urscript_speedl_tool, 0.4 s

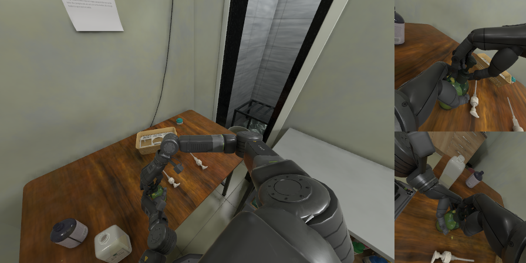R -176 553 292, 1 100 -1, -83 0 -56, 13, tips 4 37 120, 24 66 125, 3 65 124, -13 61 121, -27 64 109. L -175 599 309, 16 42 89, 98 0 -17, 39, tips 17 -17 124, 21 -69 125, 4 -73 126, -13 -77 121, -27 -88 110. Base. Head -42 38. Camera 675, 1 63 78, 100 -1 0

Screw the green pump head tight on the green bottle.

speedl(in_tool([-0.003, 0.002, 0.001, 0.01, 0.01, -0.35]), a=5) # right
rq_move(255) # right
set_thumb([0.007, -0.020, 0.019]) # right
set_index([0.002, 0.015, 0.012]) # right
set_middle([0.001, 0.008, 0.003]) # right
set_ring([0.000, 0.000, 0.000]) # right
set_little([0.000, 0.000, 0.000]) # right
speedl(in_tool([0.000, 0.000, 0.000, 0.00, 0.00, 0.00]), a=5) # left
rq_move(191) # left
set_thumb([0.000, 0.000, 0.000]) # left
set_index([0.000, 0.000, 0.000]) # left
set_middle([0.000, 0.000, 0.000]) # left
set_ring([0.000, 0.000, 0.000]) # left
set_little([0.000, 0.000, 0.000]) # left
set_base([0.000, 0.000, 0.000])
set_head([0.00, 0.00])
